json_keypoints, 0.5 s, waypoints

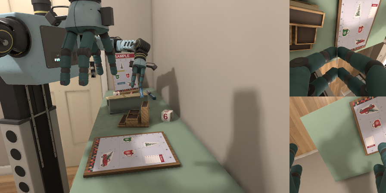R 401 -281 322, 0 0 -100, 0 100 0, 112, tips 19 -66 131, 19 66 131, -19 66 131, -19 -66 131. L 353 184 205, 0 -59 -81, 38 -75 54, 0, tips 19 5 130, 19 -7 130, -19 -5 132, -19 5 132. Base. Camera 597 -616 367, -24 94 -26, 97 24 -3
{"right": {"points": [400.7, -280.9, 442.4, 400.5, -346.9, 322.5, 400.6, -215.2, 322.3], "thumb": [18.6, -65.8, 131.2], "index": [18.6, 65.7, 131.2], "middle": [-18.6, 65.7, 131.2], "ring": [-18.6, -65.7, 131.2]}, "left": {"points": [352.9, 254.2, 301.5, 356.8, 176.1, 210.0, 349.2, 191.0, 199.1], "thumb": [18.7, 4.8, 130.3], "index": [18.6, -6.5, 130.5], "middle": [-18.6, -5.2, 131.6], "ring": [-18.6, 5.4, 131.6]}, "base": [0.0, 0.0, 0.000]}

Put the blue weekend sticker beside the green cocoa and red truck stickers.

{"right": {"points": [400.6, -282.1, 442.1, 400.5, -347.9, 322.1, 400.5, -216.2, 322.2]}, "left": {"points": [369.9, 35.8, 247.1, 362.6, -27.4, 144.9, 355.4, -10.5, 137.0], "thumb": [18.7, -4.5, 125.5], "index": [18.6, 7.9, 122.9], "middle": [-18.6, 12.7, 122.4], "ring": [-18.6, -12.4, 122.0]}, "base": [-0.2, 0.1, 0.000]}
